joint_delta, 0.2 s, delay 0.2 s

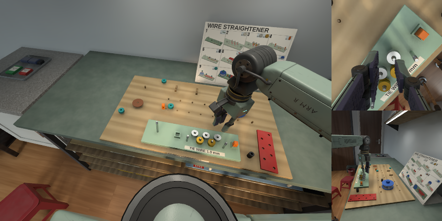R joints 86 103 -77 129 -72 92 -82, 564 -120 874, 0 -1 -100, -80 -59 1, 23. Torso joints 590. Base. Camera 231 16 1314, 62 13 -77, 21 -98 0

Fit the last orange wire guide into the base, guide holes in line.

R411554475480529452966500 T501 B500500500
